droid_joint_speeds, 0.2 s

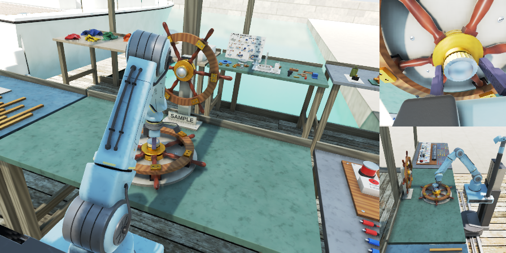R joints -2 35 15 108 -25 45 -109, 535 105 76, -1 0 -100, 85 52 -1, 63. Torso joints 526. Base. Camera -251 -288 651, 84 26 -48, 34 -94 8

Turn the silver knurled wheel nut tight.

[0.31, 0.09, 0.36, -0.09, -0.41, 0.13, -1.28, 0.67, 0.000, 0.000, 0.000, 0.00]
